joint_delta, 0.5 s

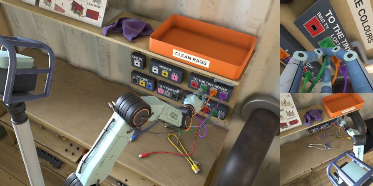R joints 21 30 103 151 48 -96, 696 -183 282, 99 0 -11, 5 -89 45, 1, tips 0 -8 146, 7 3 146, -9 5 146. Torso joints 283. Base. Camera -359 -457 1298, 61 37 -70, 52 -86 0

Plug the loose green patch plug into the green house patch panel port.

R512465557491524502532t500484501i516509501m488506501 B500500500
